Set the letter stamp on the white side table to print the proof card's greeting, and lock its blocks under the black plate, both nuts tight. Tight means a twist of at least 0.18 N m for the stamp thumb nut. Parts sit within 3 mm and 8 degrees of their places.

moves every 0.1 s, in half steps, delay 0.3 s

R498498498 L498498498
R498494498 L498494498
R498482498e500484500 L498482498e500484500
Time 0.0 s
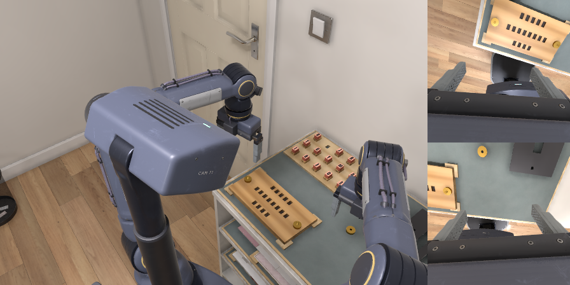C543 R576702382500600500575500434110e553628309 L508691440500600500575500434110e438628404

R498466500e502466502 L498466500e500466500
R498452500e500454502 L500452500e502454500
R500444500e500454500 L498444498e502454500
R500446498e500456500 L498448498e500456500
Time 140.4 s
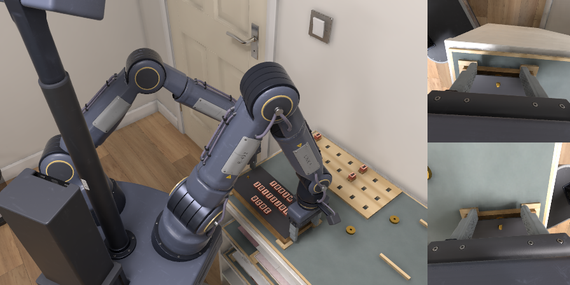C543 R552738405501600500419500442073e519608394 L511738461500600500581500558073e450630453

hold
R498500498 L496500499
R502496492 L493498505
R502480492 L492482507500500500500
R501460496500498500465 L492460507500500500463
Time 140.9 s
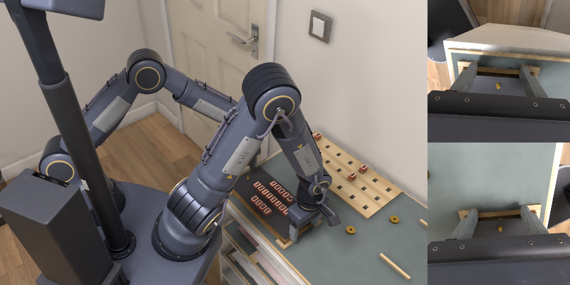C543 R551739405500600500419500442073e520609395 L511739460500600500581500558073e450631454

R506448499500490500500 L490446510
R512450501500480500500 L481446521
R520464502500458500500 L471458539500494500500
R524482503500436500500 L460472553500488500500
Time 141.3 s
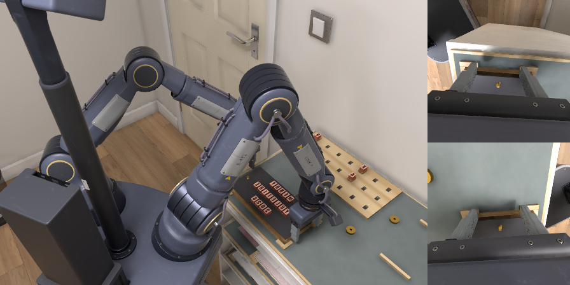C543 R552736404500600500419500441073e517607392 L510736461500600500581500558073e448629454

R526494501500426500500 L457484560500480500500
R526498501500424500500 L457488560500476500500
R526498501500424498500 L455490560500474500500
R528500502500422498500 L453490560500474500500
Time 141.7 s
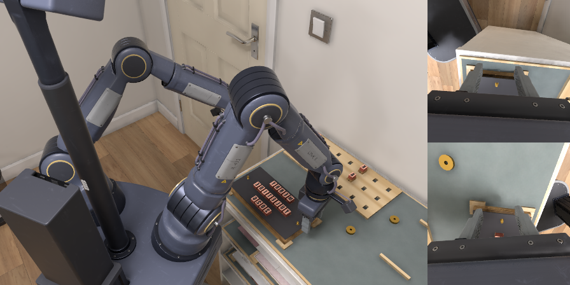C543 R556728404500600500439500421046e514606387 L505727468500600500579500562046e441623457

R526500501500422500500 L452490561500474500500
R526500501500424500500 L455488560500474500500
R528500502500422500500 L454488562502472500500
R528500502500422498500 L455490558500474500500
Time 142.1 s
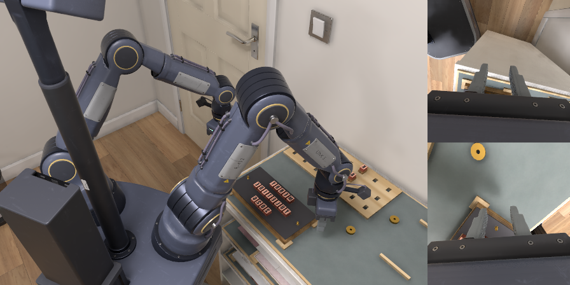C543 R562728405500600500489500401038e517607388 L496725481500600500566500575036e435620461

R526500501500422498500 L460490553500478500500e477498524
R524500501500424500500 L467492542500482500500e481498521
R526500501500424500500 L481494525
R528502502500422500500 L492498509500496500500
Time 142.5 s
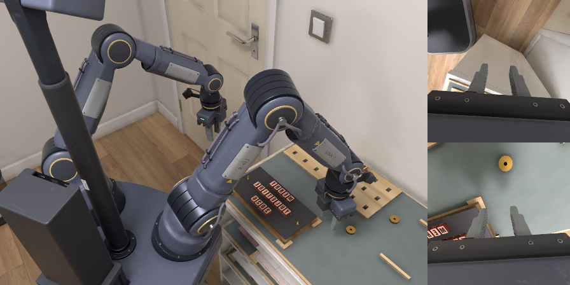C543 R568729405500600500543500410038e521609389 L487723494501600500551500586036e430618465

R526502501500424498500
R526500501500424498500
R526500501500424498500
R526502501500422500500
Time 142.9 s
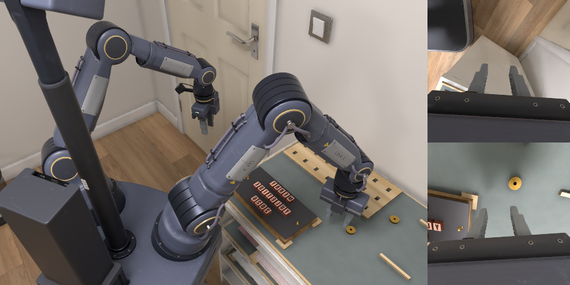C543 R574729406499600500584501446038e525612389 L483722500501600500544500590036e427618468

R526504501500422500500
R524506503500424498500
R522510503500424498500
R518516502500428500500
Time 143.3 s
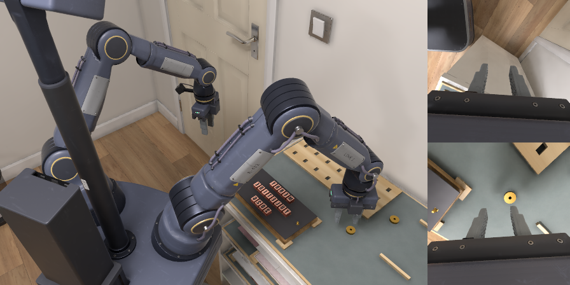C543 R580730407500600501600500490038e529614388 L483722500500600500544500590036e427618468

R510528500500450500500
R502536498500474498500
R498524500
R498508500
